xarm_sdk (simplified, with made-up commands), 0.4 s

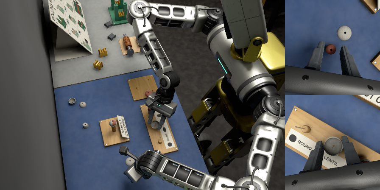R 361 17 44, 33 27 -91, 64 -77 0, 36. L 499 178 56, 21 -36 -91, -87 -50 0, 31. Base. Camera 587 595 1119, -17 -55 -82, -96 29 0
right.set_servo_cartesian([361.2, 16.7, 43.8, 179.9, -25.0, 40.1])
right.set_gripper_position(280)
left.set_servo_cartesian([498.6, 178.3, 56.3, -179.8, -24.7, -60.1])
left.set_gripper_position(243)
base.move(0.0, 0.0, 0.0)

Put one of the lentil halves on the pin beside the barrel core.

right.set_servo_cartesian([361.2, 16.7, 43.8, 180.3, -24.8, 39.9])
right.set_gripper_position(336)
left.set_servo_cartesian([498.7, 178.5, 56.1, -179.8, -24.7, -60.1])
base.move(-0.1, 0.0, 0.0)
